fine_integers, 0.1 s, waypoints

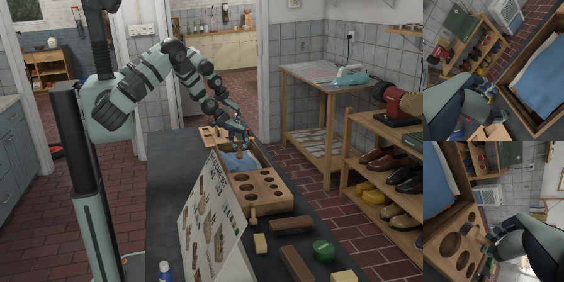R 520 -165 175, -5 -53 -85, 100 -9 0, 10, tips 13 27 104, 17 49 105, 4 49 106, -10 44 102. L 555 131 182, -21 1 -98, -98 4 21, 36, tips 13 -15 105, 18 -63 105, 4 -64 105, -11 -64 102. Base. Camera 227 -1350 728, 14 91 -39, 98 -19 -8
52045,-16481,17489,20012,18184,-5736,965,1274,2666,10449,1720,4885,10520,399,4898,10557,-1030,4352,10164,55523,13087,18200,20728,-21519,-2263,3613,1265,-1483,10464,1788,-6324,10529,364,-6387,10515,-1074,-6373,10228,0,0,0

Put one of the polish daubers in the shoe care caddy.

53616,-19045,17411,18494,17724,-6939,0,1408,4323,9908,1679,3884,10147,416,4161,10240,-1029,4430,10258,55579,13113,18172,20709,-21484,-2293,3631,1279,-1458,10465,1785,-6330,10527,368,-6393,10511,-1070,-6366,10222,64,26,0
